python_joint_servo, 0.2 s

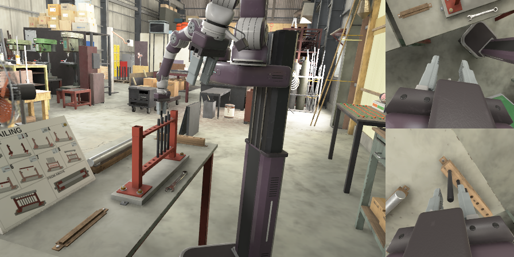R joints 63 70 26 55 0 29 -3, 274 -603 182, 0 0 -100, -87 -50 0, 32. L joints 55 3 42 97 25 50 -131, 297 400 473, 18 -30 -94, -85 -52 0, 42. Torso joints 961. Base. Camera 490 1166 527, -23 -94 -24, -97 22 5
right.servo_j([1.095, 1.225, 0.447, 0.967, 0.000, 0.499, -0.047])
right.gripper.move(0.032)
left.servo_j([0.958, 0.050, 0.726, 1.689, 0.429, 0.873, -2.286])
left.gripper.move(0.042)
torso.move(0.961)
base.move(0.000, 0.000, 0.000)

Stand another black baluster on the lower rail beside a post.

right.servo_j([1.096, 1.222, 0.448, 0.969, -0.001, 0.500, -0.038])
right.gripper.move(0.000)
